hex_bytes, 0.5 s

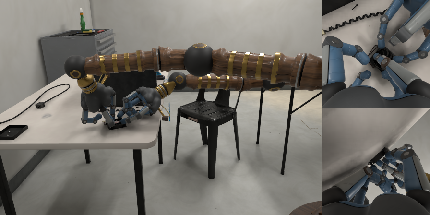R -179 436 1090, -84 42 -33, -39 -91 -15, 0, tips 0 35 115, 46 3 179, 0 -7 139, -14 3 178. L -223 433 1073, 25 86 45, 89 -39 25, 16, tips 0 1 180, 34 0 132, 0 -34 132, -34 0 132. Camera 460, -1 35 94, 100 4 0

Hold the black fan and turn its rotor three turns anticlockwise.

7F37FB7F98007FF800FFF8008008008008008008008008008008008006DA7B175A800800801EC48007FE7FD800800800800800800800800800
